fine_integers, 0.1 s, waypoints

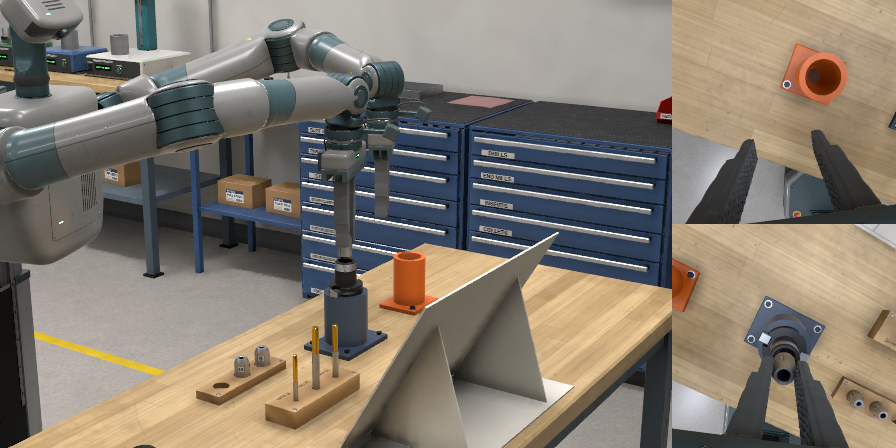R 651 24 206, 0 0 -100, 0 -100 0, 23. L 651 304 188, 0 0 -100, 18 -98 0, 58. Camera 1177 -1826 792, -27 92 -28, 96 28 -1
65150,2366,20561,31398,23,31,2328,65067,30356,18804,31255,2844,-10,5784

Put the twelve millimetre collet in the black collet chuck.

65149,2353,18531,31397,1,-32,1326,65099,30319,18800,31296,2718,-13,5784
